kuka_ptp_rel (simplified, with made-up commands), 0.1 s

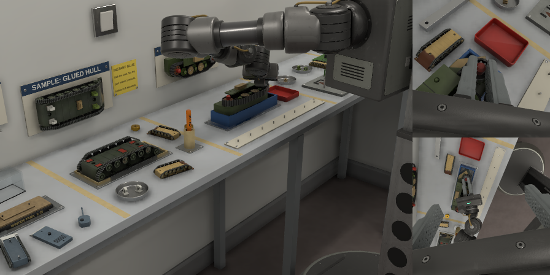R joints 163 -3 -138 83 -50 78 -136, 457 -77 506, 0 0 -100, -79 -61 0, 110. L joints 85 39 -116 131 -7 -41 -89, 475 53 101, 49 -66 -57, -80 -60 0, 13. Torso joints 694. Base. Camera -721 1329 694, 69 -59 -42, -65 -76 -2

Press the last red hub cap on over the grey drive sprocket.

R: PTP_REL {A1 -0.04, A2 0.06, A3 0.00, A4 0.05, A5 0.01, A6 -0.06, A7 -0.01}
L: PTP_REL {A1 0.24, A2 -0.09, A3 0.05, A4 0.09, A5 -0.31, A6 -0.04, A7 0.42}
L: GRIP(0.0)
SET_base({forward 0.1, left 0.0, turn_left -0.05})
